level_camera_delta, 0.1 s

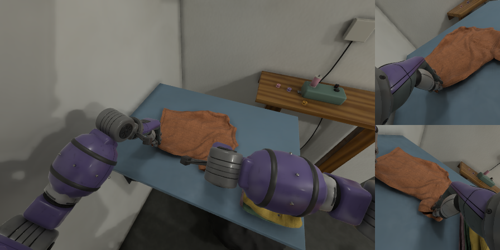R 84 501 270, -7 100 2, 36 0 93, 0, tips 14 39 125, 21 50 126, 2 49 124, -12 47 122. L -116 500 364, 6 100 -3, -35 -1 -94, 0, tips 15 -42 126, 22 -53 126, 5 -52 126, -13 -47 121. Base. Head 8 48. Camera 545, 0 74 67, 100 0 0

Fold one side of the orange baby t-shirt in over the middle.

R492502497498501501500t507546472i497472485m503489494r500500500 L495502502498501501501t507452471i495530484m500515492r500500500 B500500500
